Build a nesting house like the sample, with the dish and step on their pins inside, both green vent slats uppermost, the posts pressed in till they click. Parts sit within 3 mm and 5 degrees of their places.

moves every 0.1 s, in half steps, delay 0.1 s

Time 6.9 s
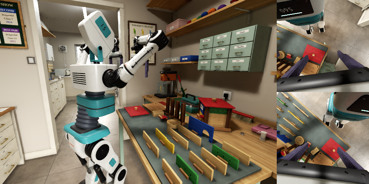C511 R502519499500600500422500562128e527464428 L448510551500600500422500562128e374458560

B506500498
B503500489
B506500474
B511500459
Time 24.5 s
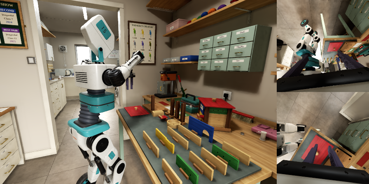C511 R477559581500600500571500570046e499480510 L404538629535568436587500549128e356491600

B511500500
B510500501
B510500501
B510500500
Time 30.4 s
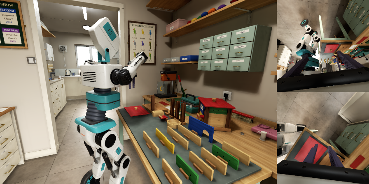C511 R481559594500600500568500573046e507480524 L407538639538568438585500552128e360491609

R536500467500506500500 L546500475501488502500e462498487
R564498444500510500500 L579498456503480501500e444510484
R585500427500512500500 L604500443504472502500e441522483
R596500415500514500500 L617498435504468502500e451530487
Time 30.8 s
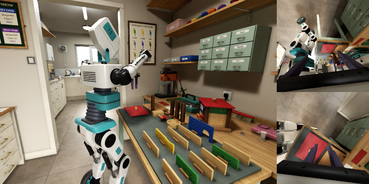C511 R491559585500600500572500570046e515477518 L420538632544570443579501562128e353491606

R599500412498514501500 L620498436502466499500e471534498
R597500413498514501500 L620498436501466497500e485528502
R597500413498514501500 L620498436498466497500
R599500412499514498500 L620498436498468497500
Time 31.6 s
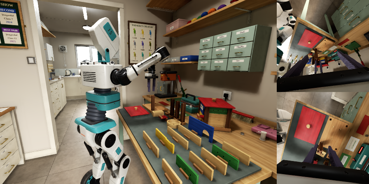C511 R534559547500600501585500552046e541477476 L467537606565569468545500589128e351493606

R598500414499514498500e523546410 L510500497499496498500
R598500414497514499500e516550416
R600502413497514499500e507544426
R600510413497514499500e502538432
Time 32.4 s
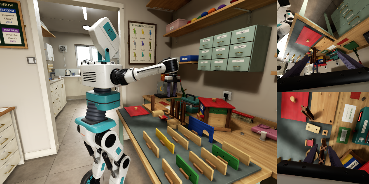C511 R573564513499600501594500534046e548498443 L470537605566568469542500591128e352492606

R508506493
hold
hold
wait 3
R499540503
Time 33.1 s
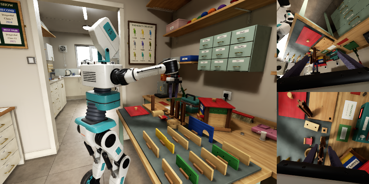C511 R575566511500600500594500534046e548499442 L469537605566568469542500591128e352492606

R499580503502502499500
R500598500
R500596500e506534503
R500594500
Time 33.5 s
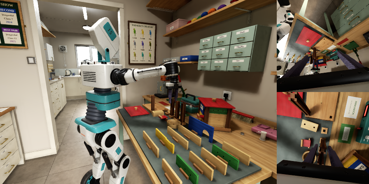C511 R575579512500600500594500533046e549503442 L469537605566568469542500591128e352492606

R500588500
R499560503
R500528500
R500508500
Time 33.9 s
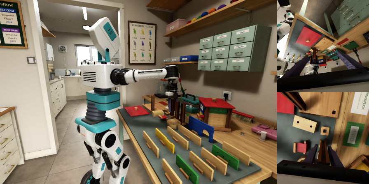C511 R575597512500600500594500533046e550509444 L469537605566568469542500591128e352492606

hold
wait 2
R500498500500500500460
R500500500500500500460
R500500500500500500460
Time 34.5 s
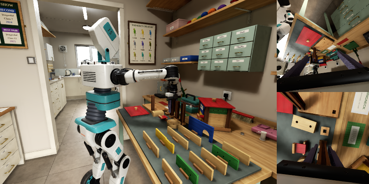C511 R575598512500600500594500533046e550509444 L469537605566568469542500591128e352492606

hold
R500500500500500500471
hold
R500488500
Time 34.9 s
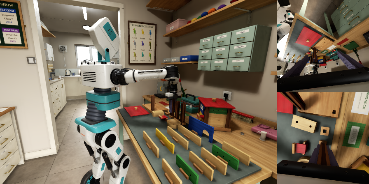C511 R575598512500600500594500533026e550509444 L469537605566568469542500591128e352492606

R500470500
R493442511
R481412527
R462414553e503464533
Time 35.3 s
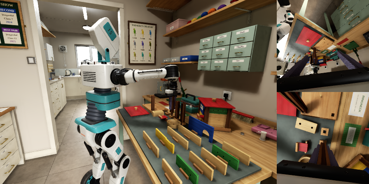C511 R574589514500600501594500533026e550508443 L470537605566568469542500591128e352492606

R442448578e507462563
R429478596e508466584
R425492602
R424498603
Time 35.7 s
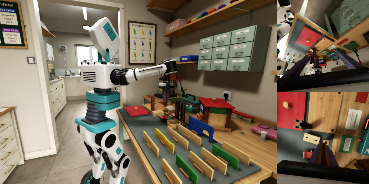C511 R561579531500600500594500533026e551500455 L469537605566568469542500591128e352492606

R424498603
R424498603
R425498605e477486602
R425498605
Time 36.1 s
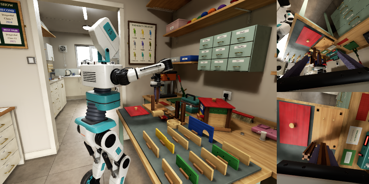C511 R544578554500600500594500533026e549497477 L469537605566568469542500591128e352492606

R425498602
R425498602
R425498602
R431512592
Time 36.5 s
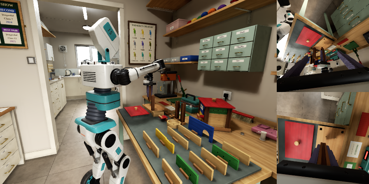C511 R527578576500600499594500533026e541497501 L469537605566568469542500591128e352492606

R448538573
R469552546
R489552520
R500538504
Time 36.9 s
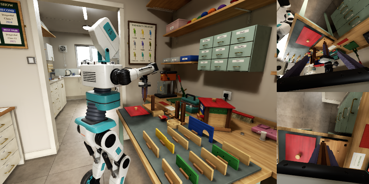C511 R517586590500600500594500533026e530503517 L469537605566568469542500591128e352492606

R502518499
hold
hold
hold
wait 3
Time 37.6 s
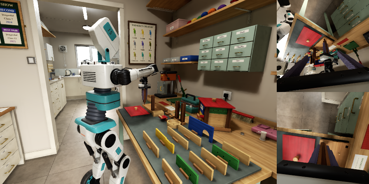C511 R517590590500600500594500533026e530505517 L469537605566568469542500591128e352492606

hold
R502502499
R502506499
R500510500
R500512500
R500512500
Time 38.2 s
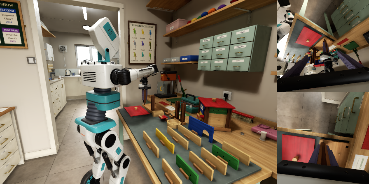C511 R517591590500600500594500533026e530506517 L469537605566568469542500591128e352492606

R500510500
R500510500
R500512500
R500512500
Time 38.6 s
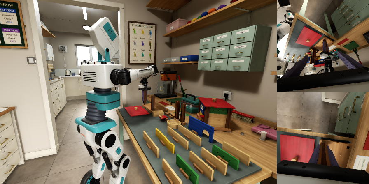C511 R517594589500600500594500533026e530507518 L469537605566568469542500591128e352492606

R500510500
R500510500
R500512500
R500512500e496498505
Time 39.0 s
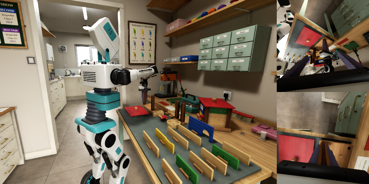C511 R517596589500600500594500533026e530508518 L469537605566568469542500591128e352492606

R500512500e496498505
R500516500e499508503
R500522500e499512503
R500526500
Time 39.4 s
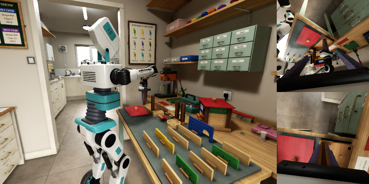C511 R517597590500600500594499533026e530508519 L469537605566568469542500591128e352492606

R501500502
hold
hold
hold
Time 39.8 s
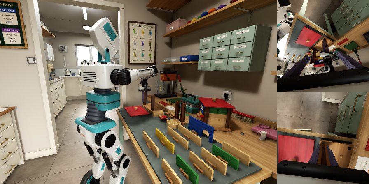C511 R517597590500600500594500533026e530508518 L469537605566568469542500591128e352492606

hold
hold
R500500500500500500520
hold
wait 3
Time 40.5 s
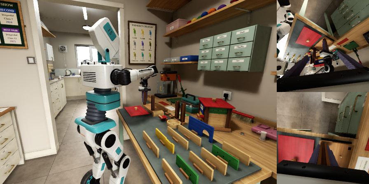C511 R517597590500600500594500533034e530508518 L469537605566568469542500591128e352492606

hold
R500498500
R500482500
R500460500
R500426500
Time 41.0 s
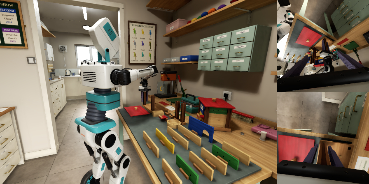C511 R517595590500600500594500533046e530507518 L469537605566568469542500591128e352492606

R499396498
R501378497
R505382492500502500500
R519410470500514500500
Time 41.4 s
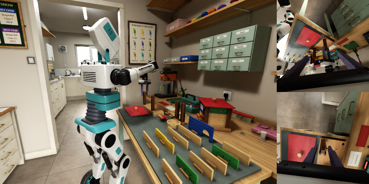C511 R517575589500600501594500533046e530497516 L469537605566568469542500591128e352492606

R538446443501528502500
R558476417504540502500
R568494402505548501500e559480391
R570500394504550500500e550484384
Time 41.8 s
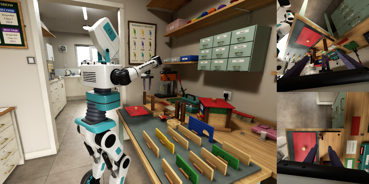C511 R525561578500600503599500515046e537489502 L469537605566568469542500591128e352492606

R571500393504550500500e540494383
R572502395503552501500e531504384
R574502394503552501500e522510385
R573500392503550498500
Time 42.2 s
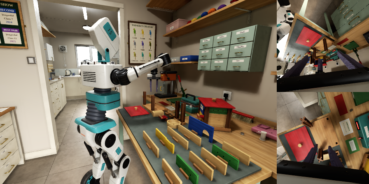C511 R541561555502600507597500476046e547488476 L469537605566568469542500591128e352492606

R573500392502550496500
R574500394502552496500
R575500395502552496500
R576500393502550496500
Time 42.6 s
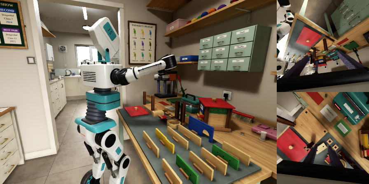C511 R557561532507599510581500441046e549493451 L469537605566568469542500591128e352492606

R575500391501550497500
R575500391500552496500
R572502397500550496500
R557516420500538496500
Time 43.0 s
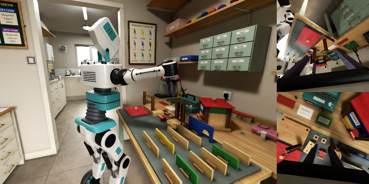C511 R573561509512599509553501415046e545504431 L469537605566568469542500591128e352492606

R539530444500526496500
R522524471498514497500
R508508490
hold
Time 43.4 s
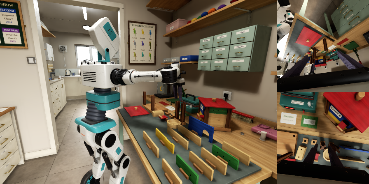C511 R582565496516599506533501406046e542511423 L469537605566568469542500591128e352492606

hold
hold
hold
hold
R500540500
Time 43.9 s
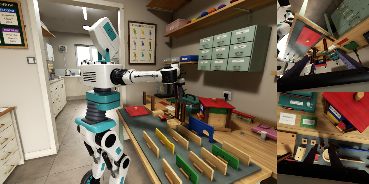C511 R582565496516599506533500406046e542511424 L469537605566568469542500591128e352492606

R500582500
R500598500
R500596500
R498596501
